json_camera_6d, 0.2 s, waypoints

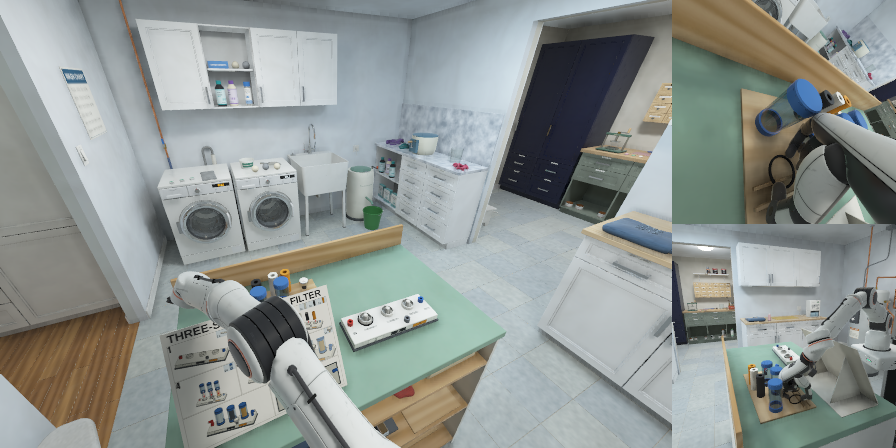R -340 379 909, 12 95 29, 30 -32 90, 28, tips 23 32 157, 23 101 157, 9 61 96, -14 57 86, -30 57 78. Base. Camera 1644, 0 -88 -48
{"arm": {"position": [-0.340, 0.379, 0.909], "rotation": [-0.945, 0.021, 0.327, 0.303, -0.318, 0.898], "gripper": 0.028, "thumb": [0.023, 0.032, 0.157], "index": [0.023, 0.101, 0.157], "middle": [0.009, 0.061, 0.096], "ring": [-0.014, 0.057, 0.086], "little": [-0.030, 0.057, 0.078]}, "base": [0.000, 0.000, 0.000]}

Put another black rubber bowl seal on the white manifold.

{"arm": {"position": [-0.340, 0.375, 0.906], "rotation": [-0.945, 0.023, 0.327, 0.304, -0.319, 0.898], "gripper": 0.013, "thumb": [0.023, 0.034, 0.157], "index": [0.023, 0.098, 0.157], "middle": [0.009, 0.062, 0.094], "ring": [-0.014, 0.058, 0.083], "little": [-0.030, 0.058, 0.075]}, "base": [0.000, 0.000, 0.000]}
